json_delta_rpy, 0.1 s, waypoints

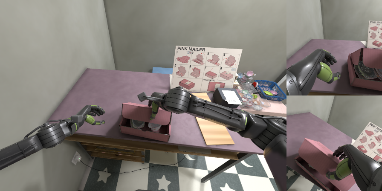R 455 -10 962, 0 24 -97, 100 6 1, 62, tips 16 8 125, 21 83 125, 4 88 125, -13 83 121, -27 85 109. L 436 226 921, 31 -58 -75, -94 -28 -17, 35, tips 15 -22 124, 21 -71 125, 4 -72 126, -12 -72 122, -27 -74 109. Base. Head 3 46. Camera 93 14 1430, 70 3 -71, 5 -100 1

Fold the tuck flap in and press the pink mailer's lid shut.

{"right": {"position": {"x": 1.9, "y": -1.4, "z": -3.6}, "rotation": {"roll": -0.5, "pitch": -3.3, "yaw": 0.0}, "grip": 0.57, "thumb": {"thumb_x": -1.1, "thumb_y": 5.5, "thumb_z": 0.0}, "index": {"index_x": 0.0, "index_y": -2.9, "index_z": 0.0}, "middle": {"middle_x": -0.1, "middle_y": -3.1, "middle_z": 0.0}, "ring": {"ring_x": 0.0, "ring_y": -3.1, "ring_z": 0.0}, "little": {"little_x": -0.1, "little_y": -1.4, "little_z": 0.0}}, "left": {"position": {"x": 0.6, "y": -0.2, "z": 0.2}, "rotation": {"roll": -0.1, "pitch": -0.1, "yaw": 0.1}, "grip": 0.37, "thumb": {"thumb_x": -0.1, "thumb_y": -0.1, "thumb_z": 0.0}, "index": {"index_x": 0.0, "index_y": -0.6, "index_z": 0.0}, "middle": {"middle_x": 0.0, "middle_y": -0.1, "middle_z": 0.0}, "ring": {"ring_x": 0.0, "ring_y": -0.2, "ring_z": 0.0}, "little": {"little_x": -0.1, "little_y": -0.3, "little_z": -0.3}}, "base": {"forward": -0.2, "left": 0.0, "turn_left": 0.0}, "head": {"pan": 0.3, "tilt": 0.1}}
